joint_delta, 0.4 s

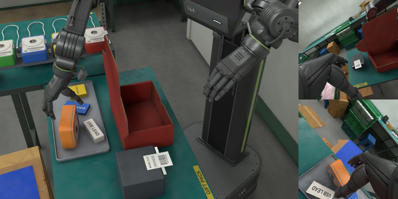R joints 93 8 -107 53 83 -69 67, 654 -48 128, -27 8 -96, 91 -29 -28, 78, tips 13 -6 104, 18 84 105, 3 85 105, -11 85 102, -24 84 88. L joints 132 94 -111 133 91 -71 34, 399 301 282, -3 -18 -98, -98 17 0, 81, tips 13 10 103, 18 -89 104, 3 -90 105, -11 -90 102, -24 -88 86. Torso joints 706. Base. Camera 1009 725 852, -50 -57 -65, -75 66 -1

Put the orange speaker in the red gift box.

R496501498500496506502501t500500500i500500500m500500500r500500500l500501500 L500500501500502499500500 B500500500
